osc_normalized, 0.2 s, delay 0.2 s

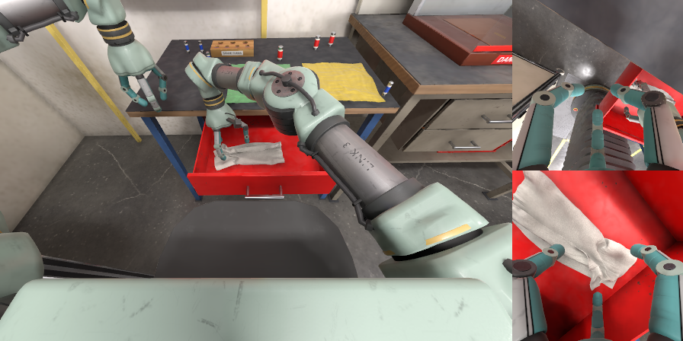R 532 84 721, -16 -16 -97, -27 96 -11, 108, tips 0 -62 147, 53 31 147, -54 31 146. L 552 280 884, 1 0 -100, 87 -50 0, 46, tips 0 31 147, 27 -16 146, -27 -15 146. Base. Head 0 55. Camera 98 -15 1187, 57 1 -82, 0 -100 -1

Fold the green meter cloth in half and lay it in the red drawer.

[-0.016, -0.043, 0.053, 0.044, -0.041, 0.042, -0.22, 0.000, 0.074, 0.001, -0.060, -0.037, 0.002, 0.071, -0.035, 0.000, 0.000, -0.005, -0.002, 0.000, 0.000, 0.000, 0.52, 0.000, -0.044, -0.012, -0.051, 0.032, -0.018, 0.051, 0.025, -0.012, 0.000, 0.000, 0.000, 0.000, 0.000]
